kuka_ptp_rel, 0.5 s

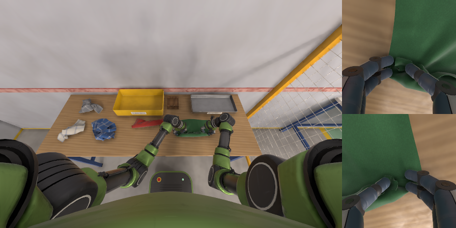R joints 20 2 93 39 -98 87, 465 -291 21, 0 -2 -100, -22 -97 2, 24, tips 0 -23 146, 12 18 146, -12 18 146. L joints -31 7 86 32 -69 124, 459 -68 21, 0 1 -100, 14 -99 -1, 19, tips 0 19 146, 12 -17 146, -12 -18 147. Torso joints 740. Base. Head 0 58. Camera 102 -1 881, 53 0 -85, 0 -100 0

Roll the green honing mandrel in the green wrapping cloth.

R: PTP_REL {A1 0.44, A2 -0.45, A3 5.66, A4 0.47, A5 -3.40, A6 1.60}
R: GRIP(30.4)
R: SET_thumb({thumb_x 0.0, thumb_y 0.6, thumb_z -1.2})
R: SET_index({index_x 0.0, index_y 4.6, index_z 0.0})
R: SET_middle({middle_x 0.0, middle_y 4.7, middle_z 0.2})
L: PTP_REL {A1 0.43, A2 -0.34, A3 3.39, A4 -0.40, A5 -2.81, A6 1.29}
L: GRIP(24.1)
L: SET_thumb({thumb_x 0.0, thumb_y -0.3, thumb_z -1.4})
L: SET_index({index_x 0.0, index_y -2.0, index_z 0.0})
L: SET_middle({middle_x 0.0, middle_y -2.8, middle_z -0.8})
